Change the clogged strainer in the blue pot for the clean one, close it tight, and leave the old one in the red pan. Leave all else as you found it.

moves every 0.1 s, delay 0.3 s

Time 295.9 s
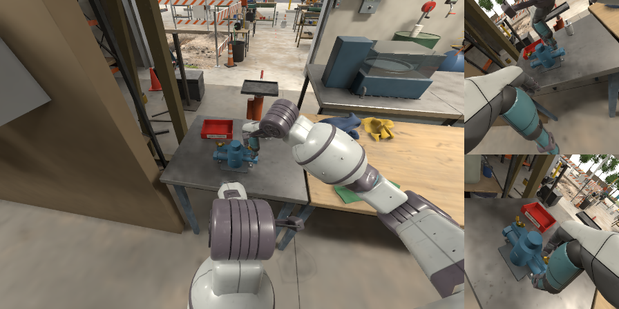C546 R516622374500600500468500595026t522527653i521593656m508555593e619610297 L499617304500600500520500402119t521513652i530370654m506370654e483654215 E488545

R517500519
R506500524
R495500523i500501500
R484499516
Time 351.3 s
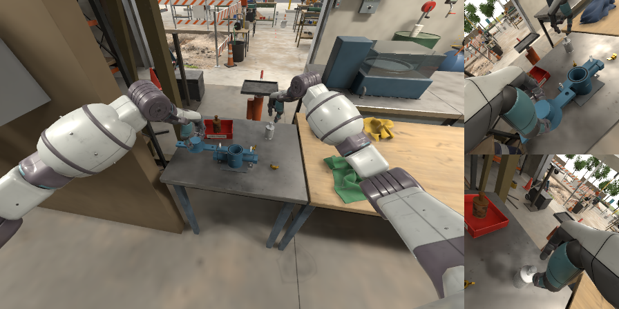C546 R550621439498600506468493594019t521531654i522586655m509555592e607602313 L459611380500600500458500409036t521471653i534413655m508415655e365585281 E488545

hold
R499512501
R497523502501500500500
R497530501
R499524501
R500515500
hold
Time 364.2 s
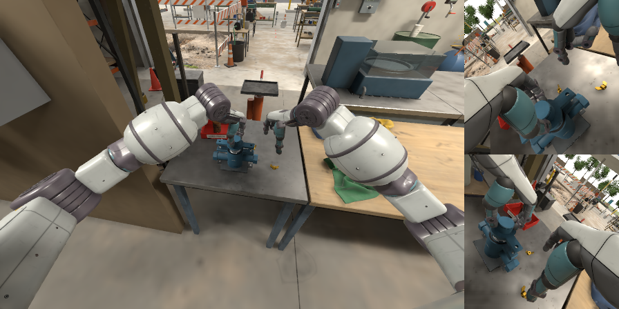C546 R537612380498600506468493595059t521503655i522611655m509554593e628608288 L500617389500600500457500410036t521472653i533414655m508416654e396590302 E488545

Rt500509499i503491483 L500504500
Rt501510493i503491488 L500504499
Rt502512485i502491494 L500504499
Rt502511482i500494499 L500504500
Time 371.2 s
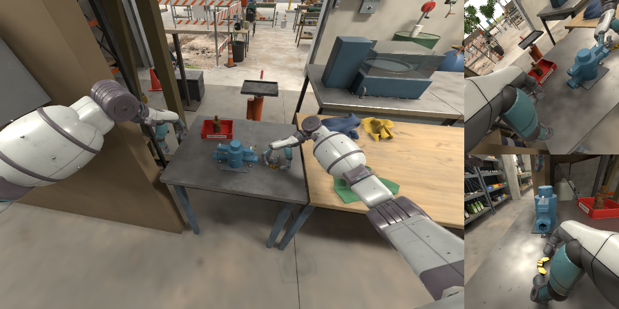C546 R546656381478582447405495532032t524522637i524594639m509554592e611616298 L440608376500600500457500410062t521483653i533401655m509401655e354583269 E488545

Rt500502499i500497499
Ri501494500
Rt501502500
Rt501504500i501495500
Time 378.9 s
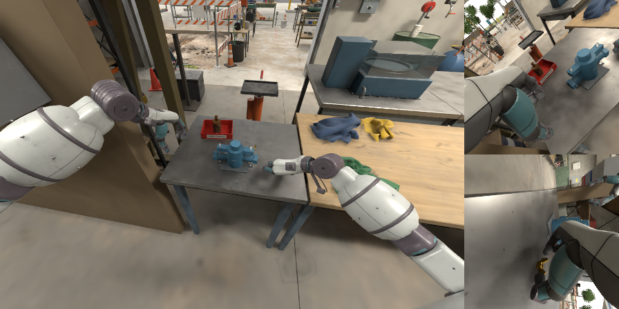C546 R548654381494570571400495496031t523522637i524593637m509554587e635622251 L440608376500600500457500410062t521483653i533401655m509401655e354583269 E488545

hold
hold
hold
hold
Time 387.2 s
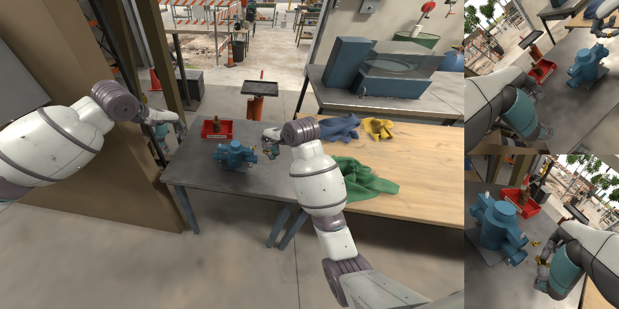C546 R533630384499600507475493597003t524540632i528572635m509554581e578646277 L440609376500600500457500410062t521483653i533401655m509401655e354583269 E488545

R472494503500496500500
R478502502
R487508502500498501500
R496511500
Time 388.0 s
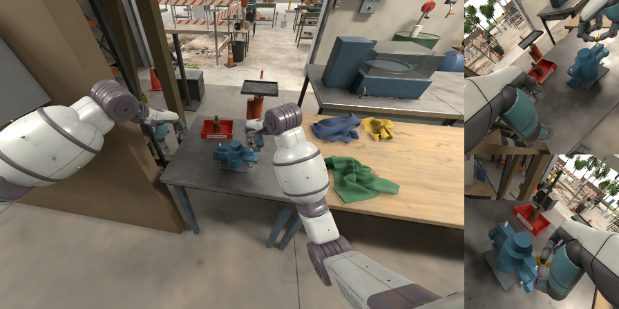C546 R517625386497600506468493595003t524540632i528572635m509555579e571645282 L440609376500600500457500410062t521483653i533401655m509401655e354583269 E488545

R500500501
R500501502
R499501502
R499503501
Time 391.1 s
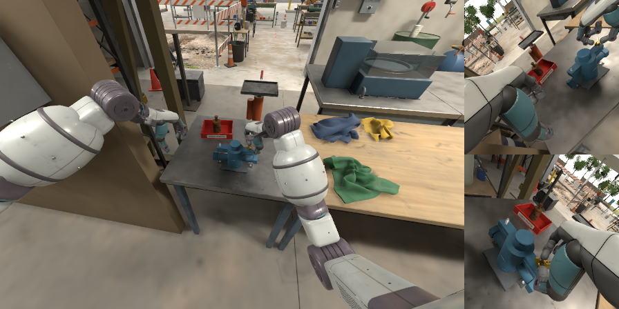C546 R517627386498600506469493595008t524537633i527576635m509555579e570645282 L440609376500600500457500410062t521483653i533401655m509401655e354583269 E488545

R499496496498507500500t499490508i498512505m500501507
R499496495498507499500t498489513i497510509
R499495496499507499500t498491515i497507513m500501503
R499496496499507499500t499491512i498509515
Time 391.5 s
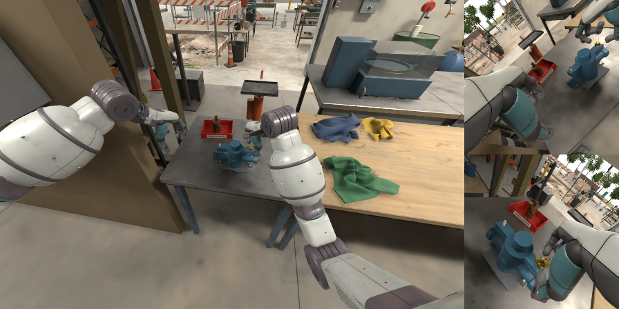C546 R517626384498600505479495598028t524524636i525591636m509553590e568646282 L440609376500600500457500410062t521483653i533401655m509401655e354583269 E488545

R499496496498507499500t501495507i499507510
R499496495498507499500t502498503i500505505
R499496495498507500500t501501501e498498504
R499496495499507500500t499499500e503497505
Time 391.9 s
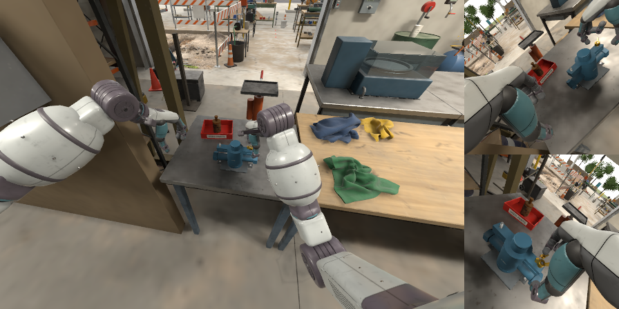C546 R517624383500600503489497599047t522512652i521604654m509554592e565646283 L440609376500600500457500410062t521483653i533401655m509401655e354583269 E488545

R500496496499507499500e507495507
R499496496499507499500e506495507
R499499496t499499500e505497504
R500503495
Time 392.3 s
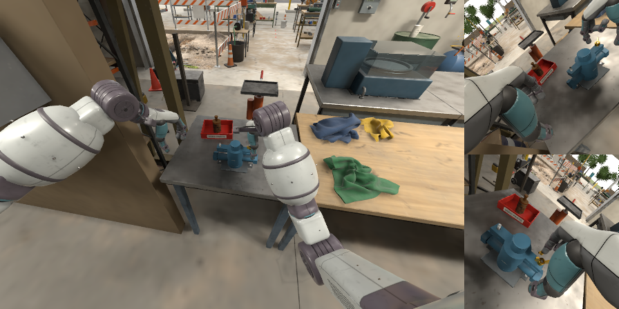C546 R516622381500600501498499600048t522511653i522606655m509554592e565644285 L440609376500600500457500410062t521483653i533401655m509401655e354583269 E488545

R506504494499500500500
R511501493
R513499490
R512500486
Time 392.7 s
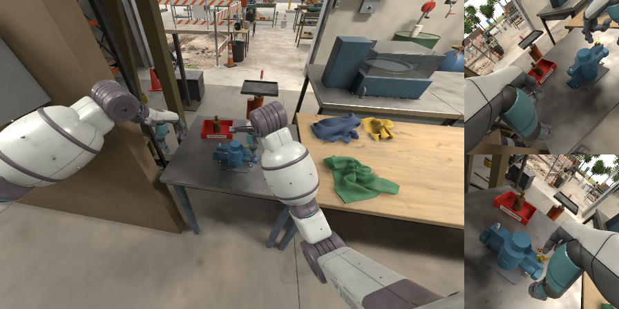C546 R517622378501600500502500600049t521510653i522606655m509554592e567644285 L440609376500600500457500410062t521483653i533401655m509401655e354583269 E488545

R506500482
R498501479i499497500
R487501481
R479501488i500495500
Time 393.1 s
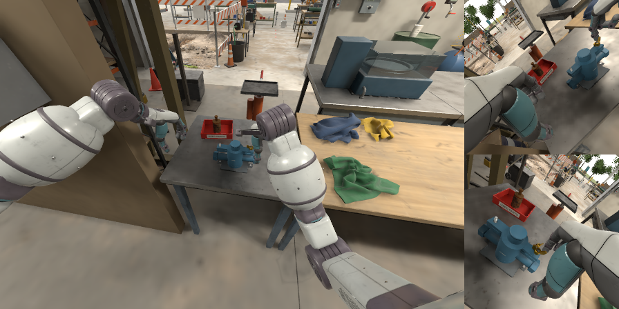C546 R521622373500600500502500600051t521510653i522608655m509554592e570646281 L440609376500600500457500410062t521483653i533401655m509401655e354583269 E488545

R476500500
R477500510
R485500519
R495501523i501501500
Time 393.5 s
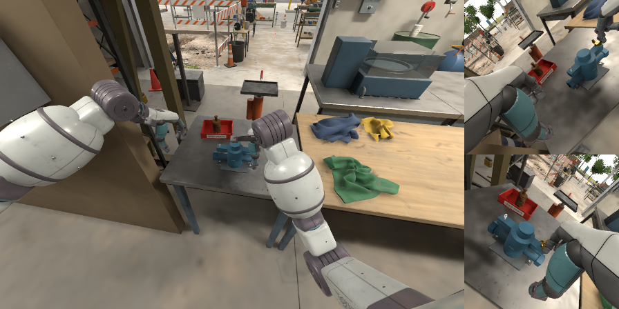C546 R515623369500600500503500600049t521510653i520605654m509554592e566647280 L440608376500600500457500410062t521483653i533401655m509401655e354583269 E488545

R508500522i501503500
R517500516i501504500
R523500506i500505500
R524500496i499505500
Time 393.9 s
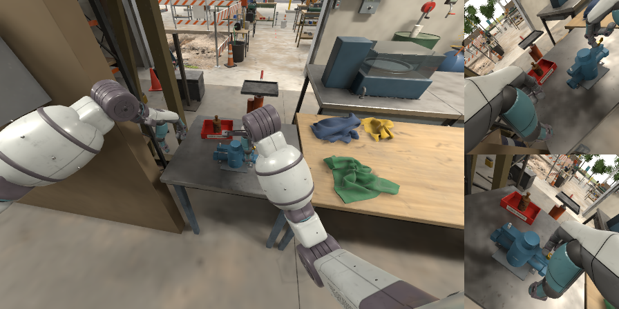C546 R512623376501600499502501600047t521510653i522601655m509554592e564645285 L440609376500600500457500410062t521483653i533401655m509401655e354583269 E488545

R520500487i498504500
R511500480
R499500478
R488501480i499497500
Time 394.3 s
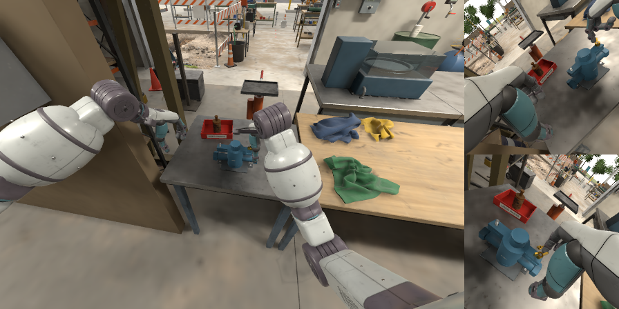C546 R520623376500600500502500600051t521510653i522608655m509554592e569645282 L440609376500600500457500410062t521483653i533401655m509401655e354583269 E488545

R479501488i500496500
R476500497i501494500
R477500509i502495500
R483500518i502496500
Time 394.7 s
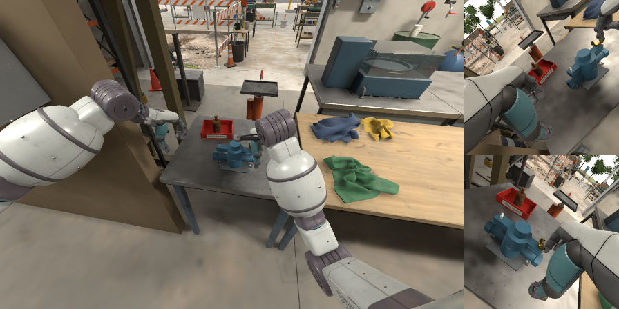C546 R517623369501600500503500600051t521510653i520609654m509554592e568647279 L440608376500600500457500410062t521483653i533401655m509401655e354583269 E488545

R494501523
R505501522i501502500e505493511
R517501516i500504501
R524500508i500505501
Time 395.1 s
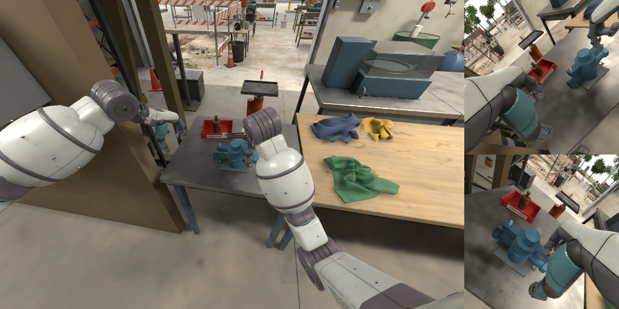C546 R511623374501600500503500600047t521510653i522601654m509554592e563646284 L440609376500600500457500410062t521483653i533401655m509401655e354583269 E488545

R525500497i499505500
R521500488i499504500
R511500480
R501500477i498499500
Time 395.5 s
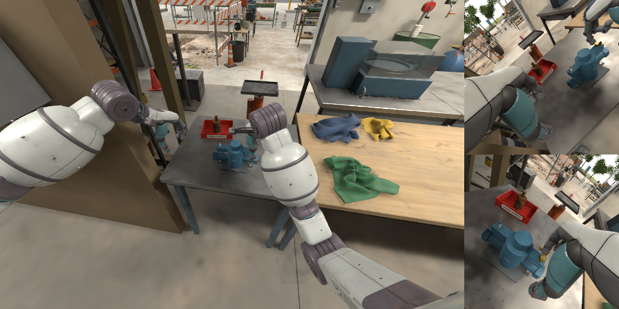C546 R518623378501600500502500600050t521510653i523606655m509554592e568645284 L440609376500600500457500410062t521483653i533401655m509401655e354583269 E488545

R489500480i499497500
R480500486i499495500
R476500497i500494500
R476500507i501494500
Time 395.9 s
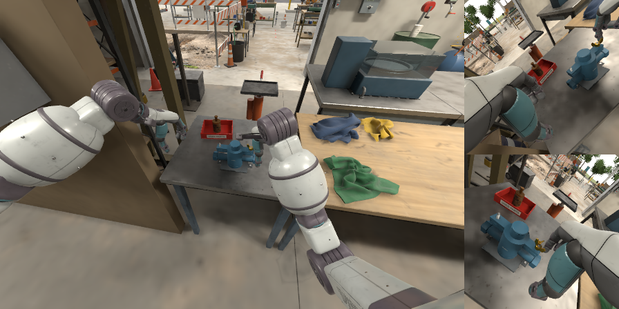C546 R519623370500600500502500600052t521510653i520610655m509554592e570647279 L440609376500600500457500410062t521483653i533401655m509401655e354583269 E488545

R482500517i501495500
R492501523i501499500
R505501523i501502500
R515501518i501504500
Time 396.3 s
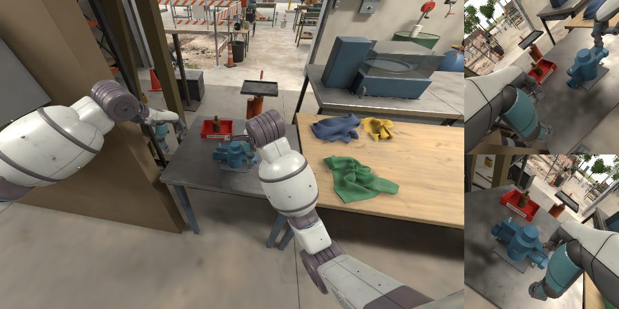C546 R511623371501600500503500600047t521510653i520601655m509554592e564646282 L440609376500600500457500410062t521483653i533401655m509401655e354583269 E488545

R523500508i501505500
R525500498i500505499
R521500488i499505499
R513500481
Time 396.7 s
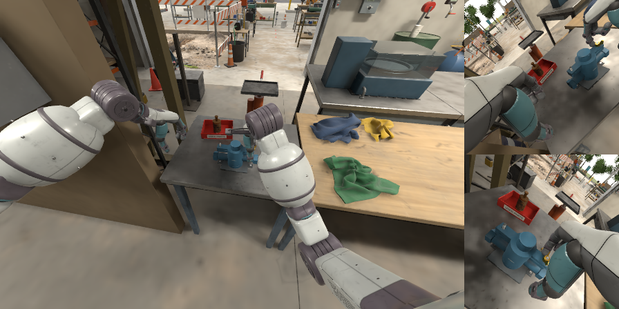C546 R515624378501600499502501600048t521510653i523602655m509554592e566645284 L440609376500600500457500410062t521483653i533401655m509401655e354583269 E488545

R501500478i498500500
R491500479i499497501
R481501485
R476500495i500494501
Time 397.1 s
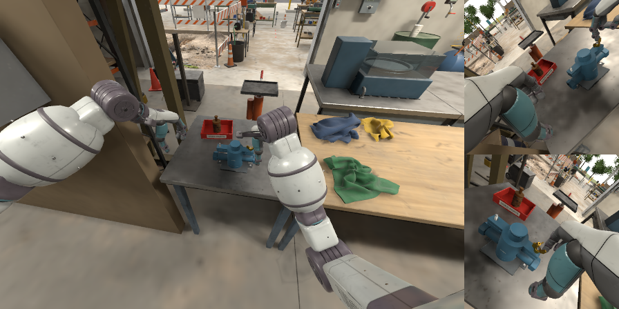C546 R521623372500600500502500600051t521510653i522610654m509554592e570647279 L440609376500600500457500410062t521483653i533401655m509401655e354583269 E488545

R476500507i501494501
R481500517i502495500
R492501522i502498500
R503501522
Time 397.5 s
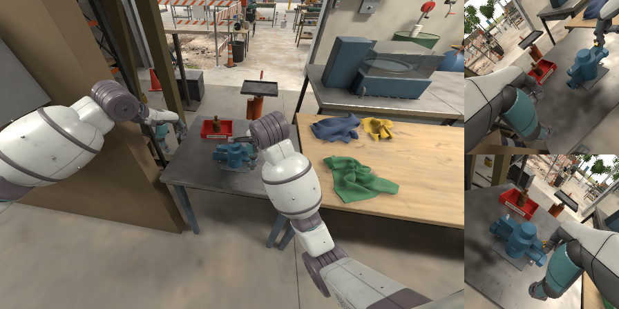C546 R513623370500600500503500600049t521510653i520605655m509554592e565647280 L440609376500600500457500410062t521483653i533401655m509401655e354583269 E488545

R515501517i500504500
R521500509i500505500e516498500
R520500501i499506500
R517500497
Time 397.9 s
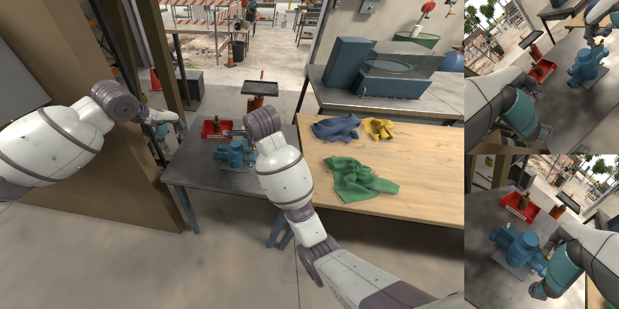C546 R513624377501600499502501600047t521510653i522600655m509554592e564645284 L440609376500600500457500410062t521483653i533401655m509401655e354583269 E488545

R509501496i498502500
hold
Ri499499500
Ri499498500
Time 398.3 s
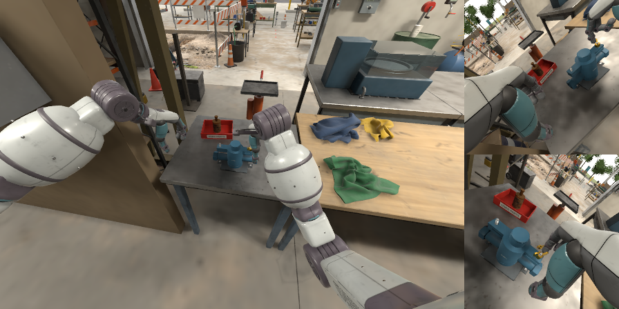C546 R519624377500600500502500600050t521510653i522608655m509554592e569645283 L440609376500600500457500410062t521483653i533401655m509401655e354583269 E488545

Ri499497500
R502499499
R504499498i500497500
R505500496501500501500i500497500
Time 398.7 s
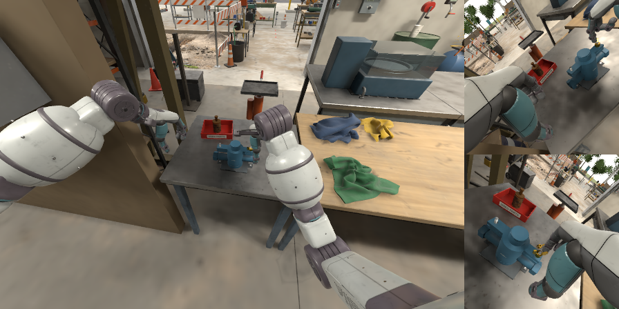C546 R519624377501600500502500600050t521510653i521608655m509554592e569645283 L440609376500600500457500410062t521483653i533401655m509401655e354583269 E488545

R505500495i500496500
R504500494
R503500493
R502500493i500494499
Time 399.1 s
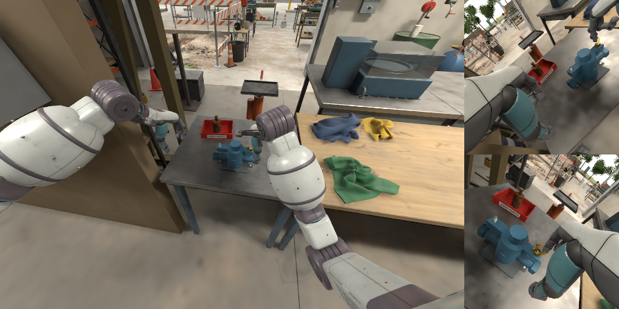C546 R521624376500600501502499600051t521510653i521608655m509554592e570646281 L440609376500600500457500410062t521483653i533401655m509401655e354583269 E488545

R501500492i500492500
R500500492i499489500
R499499491i499487500
R498499491i500485500
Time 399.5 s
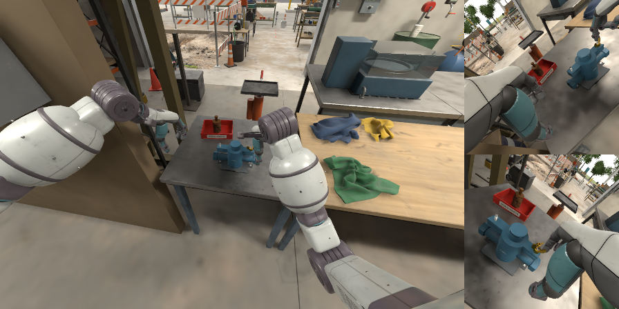C546 R521624374500600501502499600052t521510653i522612654m509554592e571646279 L440609376500600500457500410062t521483653i533401655m509401655e354583269 E488545

R497500491i500483500
R497500492i501480501
R502499499i501478501
Ri502476501
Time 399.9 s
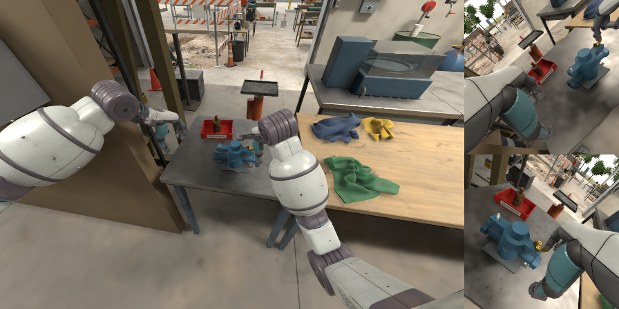C546 R521624372500600501502499600054t521510653i520615653m509554592e571647278 L440609376500600500457500410062t521483653i533401655m509401655e354583268 E488545

Ri502476500
Ri502478500
Ri503477499
Ri503477499
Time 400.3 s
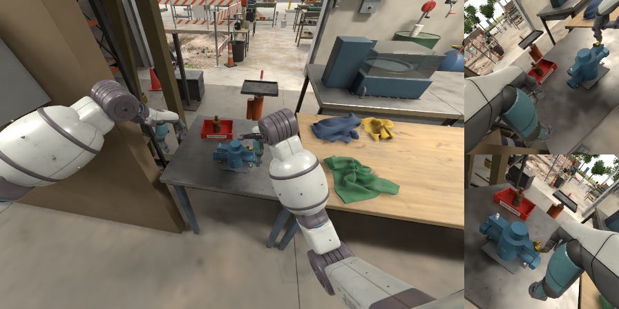C546 R521624373500600501502499600052t521510653i520610654m509554592e571647279 L440609376500600500457500410062t521483653i533401655m509401655e354583268 E488545

Ri503476499
R499500500
R498500508i502476499
R498500512
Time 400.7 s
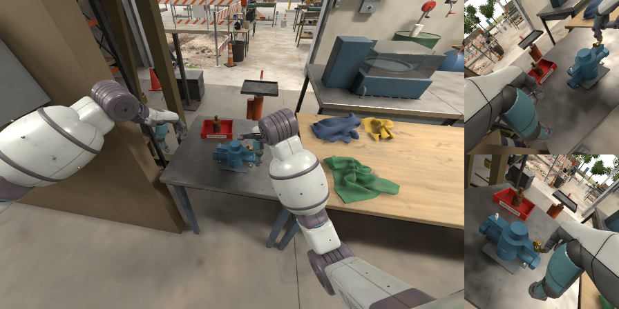C546 R521624373500600501502499600051t521510653i521608654m509554592e571646279 L440609376500600500457500410062t521483653i533401655m509401655e354583268 E488545

R497500512
R497500508i501490499
R497499503500500500500i501496499
Ri500502500
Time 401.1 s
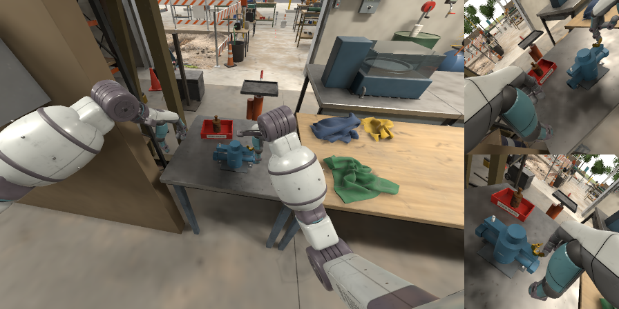C546 R521624378500600500503500600042t521510653i522592654m509554592e570645282 L440609376500600500457500410062t521483653i533401655m509401655e354583269 E488545

Ri500505500
Ri500507501
Ri499510501
Ri499511500
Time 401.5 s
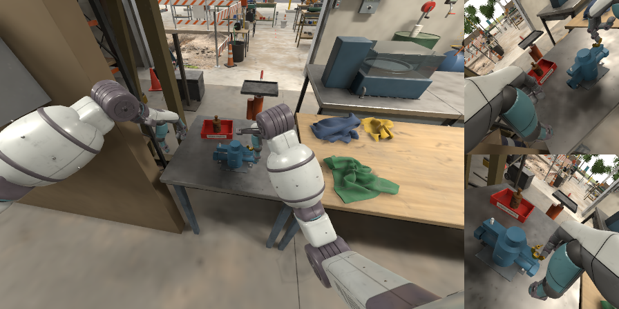C546 R521624379500600500503500600042t521510653i522591654m509554592e569645283 L440609376500600500457500410062t521483653i533401655m509401655e354583269 E488545

Ri499508500
hold
R500500498i500502500
R500500496
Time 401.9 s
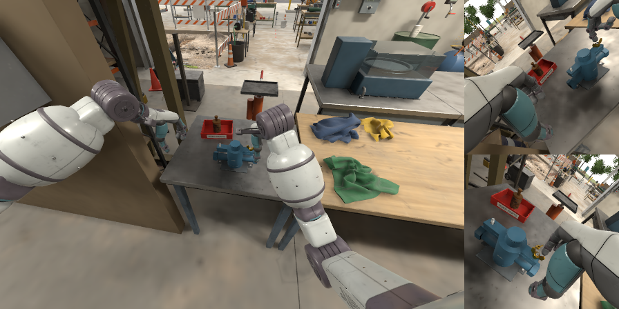C546 R520624379500600500503500600048t521510653i521603655m509554592e569645283 L440609376500600500457500410062t521483653i533401655m509401655e354583269 E488545

R500500495
R500500494
R501500494499499499500
R502500494
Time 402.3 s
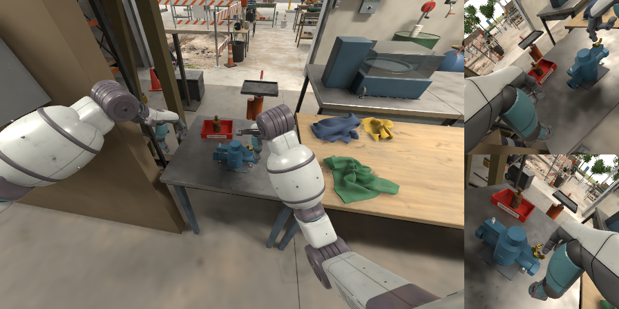C546 R520624377500600500503500600049t521510653i521605655m509554592e569645282 L440609376500600500457500410062t521483653i533401655m509401655e354583269 E488545

R502500495500500500500
R502501494
R501501494
R500500494
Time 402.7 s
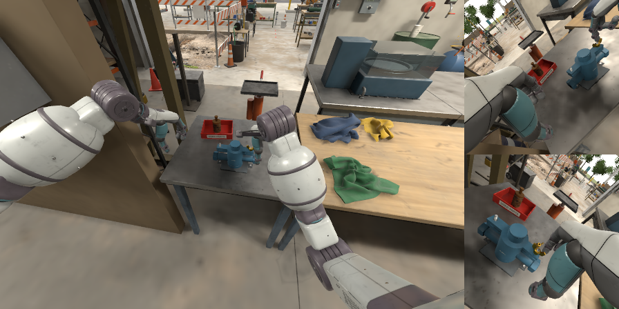C546 R521624375500600500502500600049t521510653i521605655m509554592e570646281 L440609376500600500457500410062t521483653i533401655m509401655e354583269 E488545

R498500494
R498500493i500496500
R497500493i500493500
R496500493i501490501
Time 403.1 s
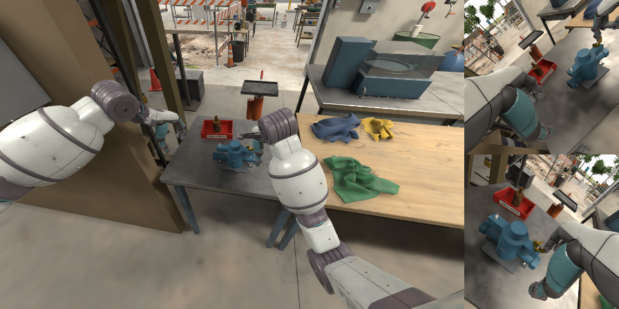C546 R521624373500600500502500600052t521510653i521610654m509554592e571647279 L440609376500600500457500410062t521483653i533401655m509401655e354583269 E488545

R495500494i501487501
R494499493i502484501
R494500493i503481501
R500499500500500500500i504478502
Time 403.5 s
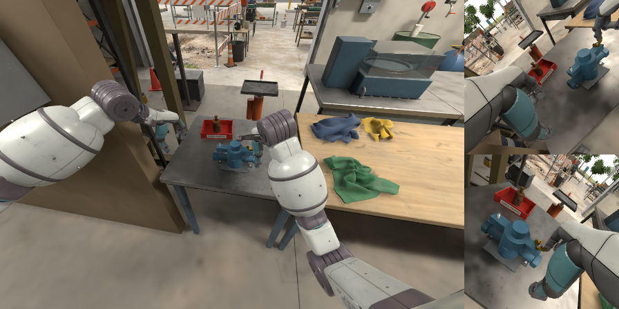C546 R520624371500600500503500600054t521510653i519616653m509554592e570647278 L440609376500600500457500410062t521483653i533401655m509401655e354583268 E488545

Ri504475502
Ri504475501
R498500496i503476500
Ri504475500
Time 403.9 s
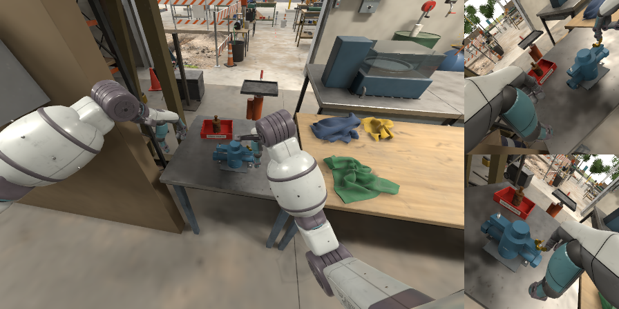C546 R520624372500600501504499600053t521510653i520613654m509554592e570647279 L440609376500600500457500410062t521483653i533401655m509401655e354583268 E488545

Ri504474499
Ri504473499
R498500500i504473499
R500499509i504473499
R500499514i504474498
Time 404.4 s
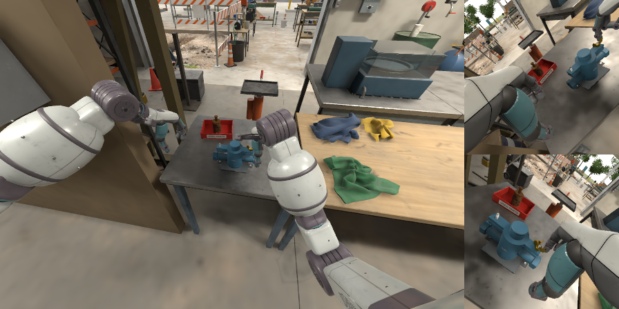C546 R521624372500600501504499600052t521510653i521611654m509554592e570647278 L440609376500600500457500410062t521483653i533401655m509401655e354583268 E488545

R499499514
R497499509i502487498
R497498504i501494499
Ri500500501
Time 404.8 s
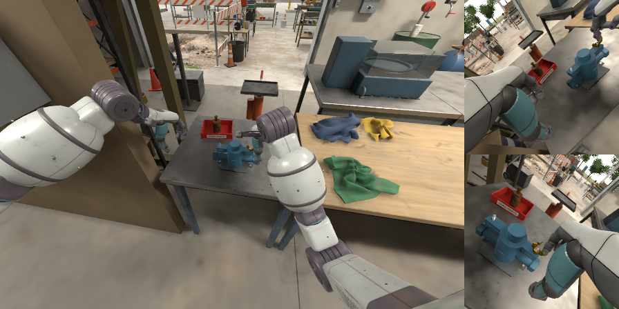C546 R521624377500600500504500600043t521510653i523594654m509554592e569645282 L440609376500600500457500410062t521483653i533401655m509401655e354583269 E488545

Ri500504501
Ri499507501
Ri499509500
Ri498511500
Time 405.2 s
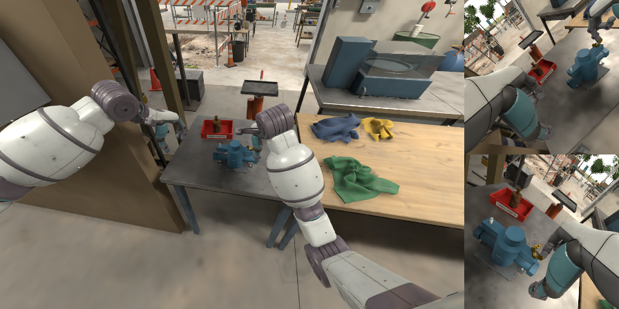C546 R521624379500600500503500600041t521510653i524589654m509554592e569645283 L440609376500600500457500410062t521483653i533401655m509401655e354583269 E488545

Ri498510500
hold
R501500500
Ri500501500
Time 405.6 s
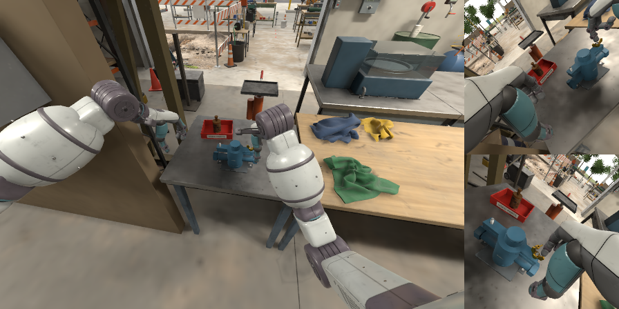C546 R521624378500600500503500600047t521510653i522600655m509554592e569645283 L440609376500600500457500410062t521483653i533401655m509401655e354583269 E488545

hold
hold
hold
R500501497
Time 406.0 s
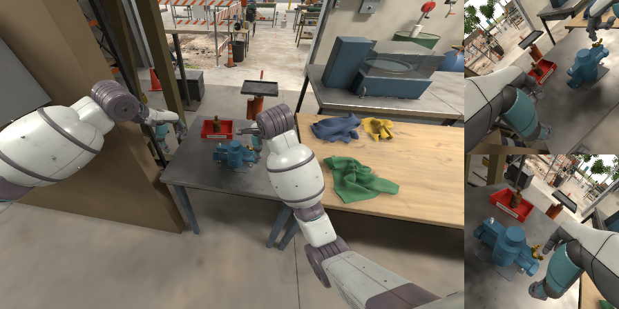C546 R521624379500600500503500600049t521510653i521605655m509554592e569645283 L440609376500600500457500410062t521483653i533401655m509401655e354583269 E488545

R499501495500499500500
R499500494
R500499494
R502500494
R502501494
R502501494
